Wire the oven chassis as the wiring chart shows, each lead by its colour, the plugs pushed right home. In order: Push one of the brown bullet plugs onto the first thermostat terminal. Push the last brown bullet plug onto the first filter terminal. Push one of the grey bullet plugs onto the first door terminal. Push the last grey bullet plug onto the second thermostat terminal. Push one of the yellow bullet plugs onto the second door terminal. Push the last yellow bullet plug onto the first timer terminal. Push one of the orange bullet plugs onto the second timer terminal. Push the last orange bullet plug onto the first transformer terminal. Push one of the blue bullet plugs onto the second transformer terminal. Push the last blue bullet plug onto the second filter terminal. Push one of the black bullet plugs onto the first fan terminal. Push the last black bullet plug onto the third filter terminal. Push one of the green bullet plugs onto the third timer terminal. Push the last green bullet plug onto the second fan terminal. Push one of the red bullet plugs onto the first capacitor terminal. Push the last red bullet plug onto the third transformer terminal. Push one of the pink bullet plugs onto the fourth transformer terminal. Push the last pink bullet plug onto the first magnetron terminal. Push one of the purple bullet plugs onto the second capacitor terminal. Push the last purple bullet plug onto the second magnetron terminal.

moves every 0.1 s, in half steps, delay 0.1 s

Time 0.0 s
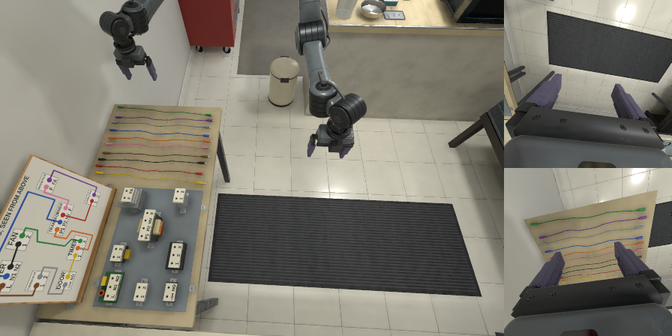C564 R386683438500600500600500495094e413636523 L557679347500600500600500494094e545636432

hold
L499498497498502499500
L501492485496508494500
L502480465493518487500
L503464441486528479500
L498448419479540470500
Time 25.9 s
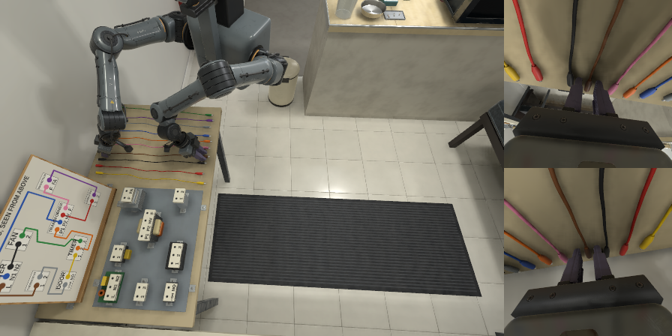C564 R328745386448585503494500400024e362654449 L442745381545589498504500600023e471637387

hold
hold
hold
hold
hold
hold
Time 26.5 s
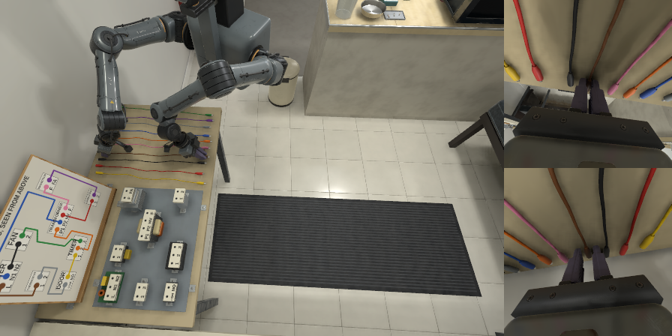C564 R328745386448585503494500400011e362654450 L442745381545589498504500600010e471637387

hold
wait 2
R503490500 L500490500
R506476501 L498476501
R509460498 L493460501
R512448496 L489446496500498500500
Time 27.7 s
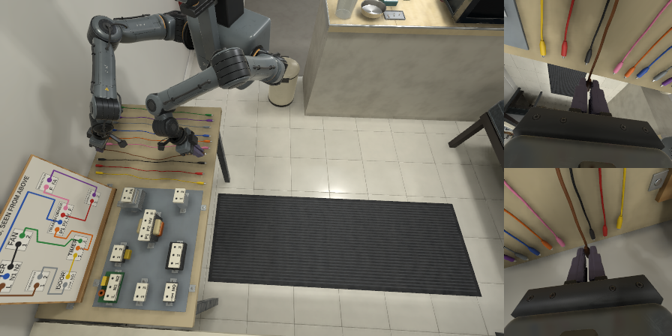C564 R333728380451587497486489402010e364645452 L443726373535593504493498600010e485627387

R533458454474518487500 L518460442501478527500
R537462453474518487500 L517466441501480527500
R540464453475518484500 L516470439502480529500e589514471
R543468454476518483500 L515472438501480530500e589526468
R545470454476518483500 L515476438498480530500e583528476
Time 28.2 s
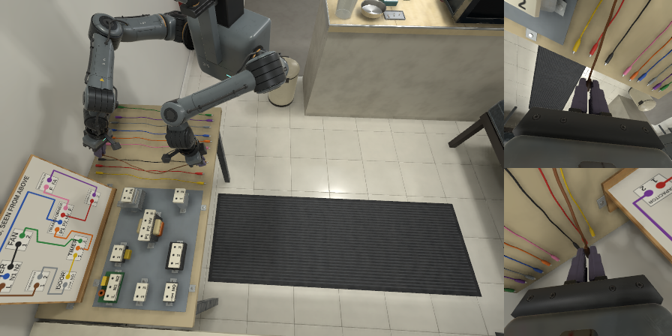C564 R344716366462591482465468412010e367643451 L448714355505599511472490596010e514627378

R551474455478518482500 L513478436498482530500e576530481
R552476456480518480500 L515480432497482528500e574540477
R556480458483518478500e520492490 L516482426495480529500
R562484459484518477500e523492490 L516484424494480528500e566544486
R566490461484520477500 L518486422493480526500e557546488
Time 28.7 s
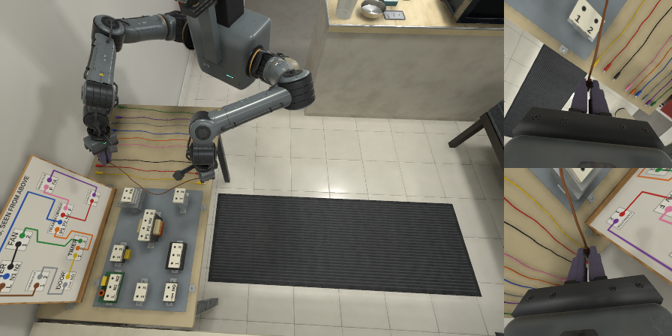C564 R358709354475592470443461427010e372642448 L452709335475597507459483589010e534637373

R570498463487520474500 L520488418491478527500
R574504467489518473500 L522488414490478526500
R575508472493516475500 L526490416489478524500
R561510477495514478500 L521492430489482519500
R546512484498510484500 L518494448493486513500
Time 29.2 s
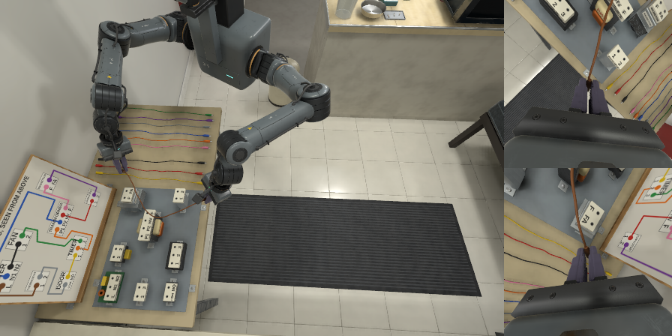C564 R376709345489593464425469442010e375646444 L457706315455589493447479582010e544646372

R525506493499506493500 L509498473495492507500
R506502498500502497500
R500500500
hold
hold
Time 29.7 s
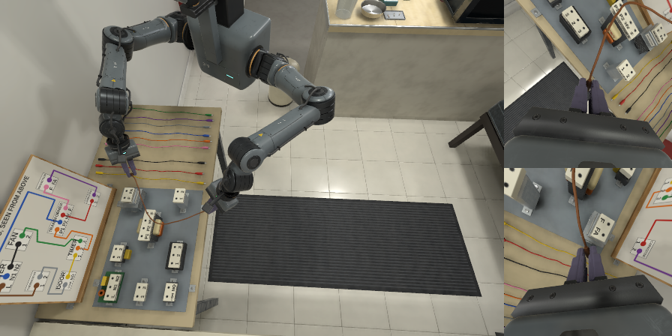C564 R383711343495593464420474446010e377648442 L460705308450586486443479579010e547648372

B500500499
B500500491
B500500476
B500500460
B500500447
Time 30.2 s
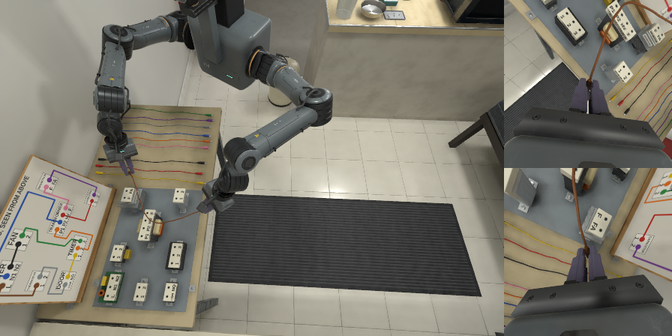C564 R378711346493593464418474449010e376648445 L454705308450586488445479581010e543648369

B500499438
B500499434
B499500435
B499500441
B500500451
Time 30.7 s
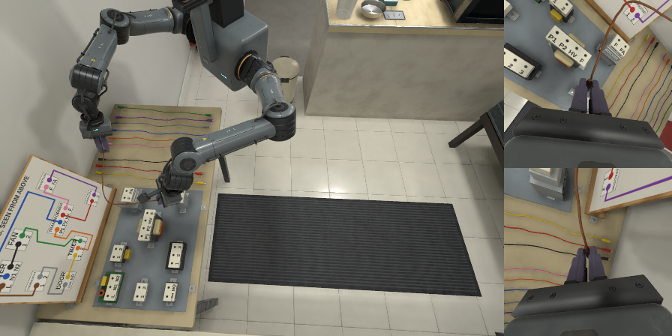C564 R345710375484593467408474471010e368648473 L409705319449586501468479592010e508648354

B500500465
B500500481
hold
hold
hold
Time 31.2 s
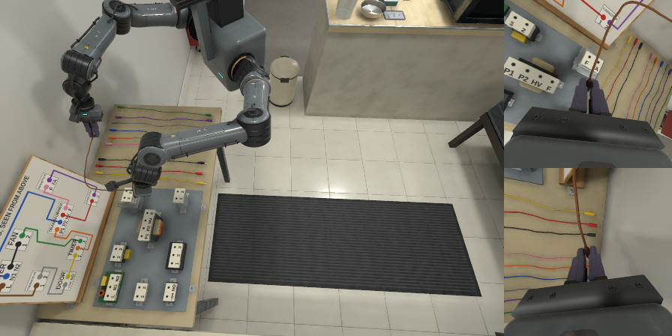C564 R336711387482593468406474479010e367648480 L394705325449586506476479595010e499648352

hold
hold
hold
hold
R513502489495504493500 L502504473496492502500
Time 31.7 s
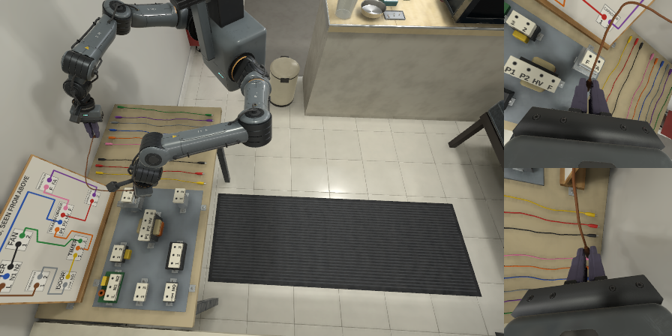C564 R336710386482593468406474479010e367648480 L395705325449586506476479595010e499648352

R526502476492508486500 L505508443492484507500
R538504462488512481500 L511510421488478509500
R548504456484514477500 L516510408484474512500
R549502455485514475500 L520514405481472512500e522532490
R548500454485514475500 L520516410481470512500e524534491
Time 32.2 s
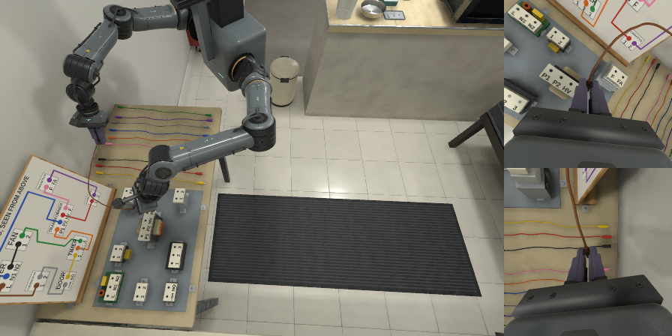C564 R345711378493591460401489491010e367651478 L397707306443581487460487591010e502652351

R550500450485514475500 L521512413480470511500
R548500449485512475500 L524512419480472511500
R551500448485510475500 L525512424480472511500
R551498448484510477500 L525510429480472511500
R553498445484510477500 L524510435480474511500
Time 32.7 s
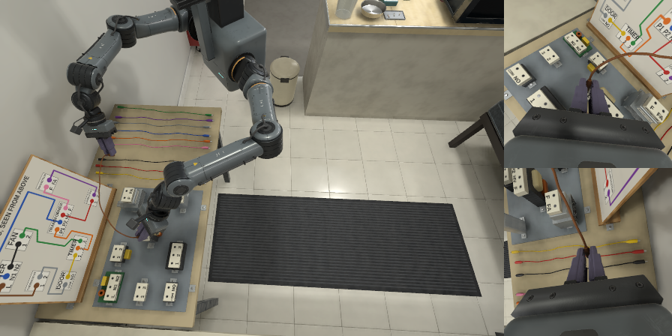C564 R359711364509584447401512503010e368658474 L403711283443570458438497578010e508660349

R553498441484510477500 L522510441479474513500
R558496436482510476500 L524510447479474513500
R565496431480508475500 L523510453480474514500
R567496428479508476500 L517514459482476515500
R571494426478508478500 L513516466483480513500
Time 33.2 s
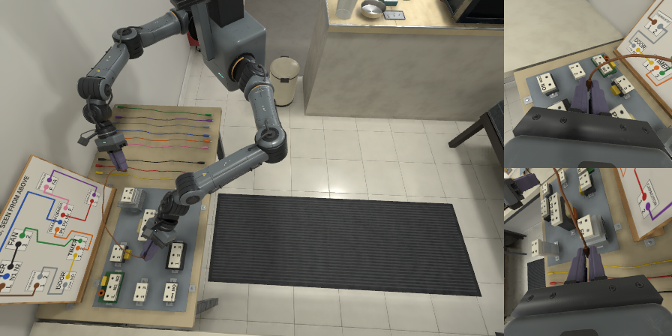C564 R377710344523569431408538508010e374668466 L410715267450551430419501559010e512667348

R574492425476508481500 L508520470487484511500
R572492431477508484500 L501526475491488508500
R560492445480506486500 L495524481494494506500
R543492462484502491500 L494518487496498502500
R521494480 L495510493
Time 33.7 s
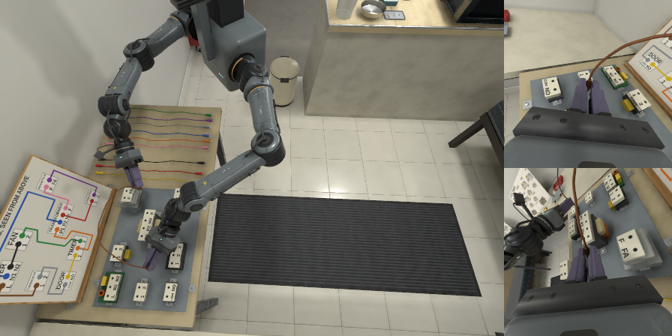C564 R394708328527552419414551505010e381676460 L410720261453542422414500551010e510670347

R506500494
hold
R500500500500502500500
hold
hold
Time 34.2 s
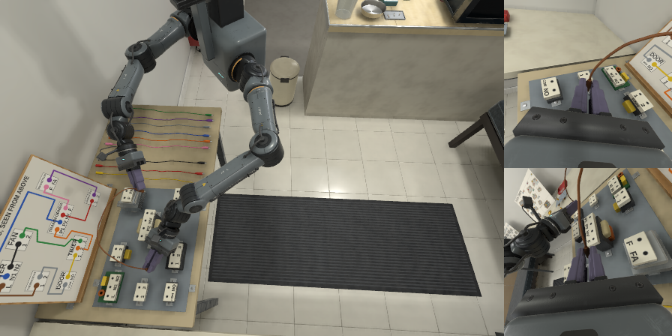C564 R395708326527550418415552504010e382677459 L410721260453542422414500551010e509671347

L487508479
L474514457501500498500
L466516450
L466516450
L471518451503500499500
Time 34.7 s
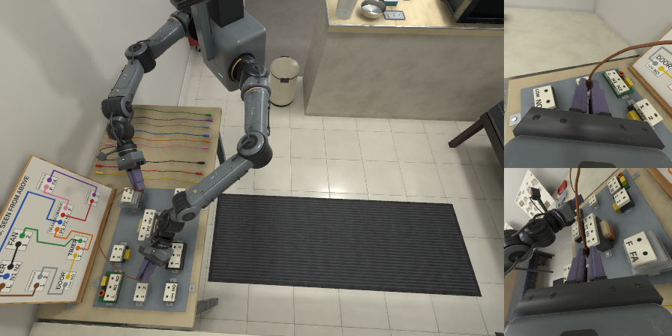C564 R395708326527550418415552504010e382677459 L404724251454543422414500551010e499672346

L472518453
L475526460
L480532470
L491526483
L498518492
